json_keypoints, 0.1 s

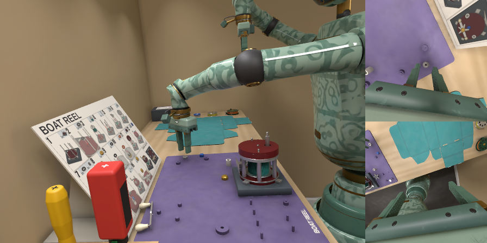R 391 -238 371, 0 0 -100, 0 -100 0, 110. L 630 93 50, 0 0 -100, 78 -63 0, 31. Base. Camera 446 907 358, 21 -95 -24, -98 -19 -10
{"right": {"points": [391.5, -237.7, 490.9, 391.3, -172.6, 370.9, 391.4, -302.6, 370.8]}, "left": {"points": [629.9, 92.4, 169.8, 650.2, 76.6, 49.9, 610.8, 108.6, 49.7]}, "base": [0.0, 0.0, 0.000]}

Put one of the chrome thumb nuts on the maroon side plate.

{"right": {"points": [391.5, -237.7, 490.8, 391.3, -172.6, 370.9, 391.3, -302.6, 370.8]}, "left": {"points": [631.3, 94.7, 150.1, 651.5, 79.0, 30.2, 612.2, 111.0, 30.1]}, "base": [0.1, -0.1, 0.000]}
